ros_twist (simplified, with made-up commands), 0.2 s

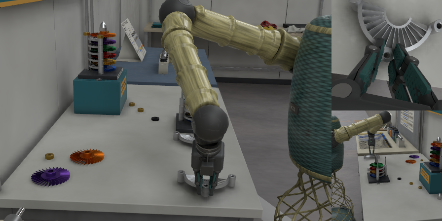R 519 192 42, -10 -40 -91, -97 24 0, 18. Base. Camera 779 1205 579, -13 -94 -30, -99 13 3

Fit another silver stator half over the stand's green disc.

twist: {linear: {x: -0.002, y: 0.004, z: 0.086}, angular: {x: 0.00, y: 0.00, z: 0.00}}
gripper: {position: 0.000}
cmd_vel: {linear: {x: 0.000, y: 0.000}, angular: {z: 0.00}}
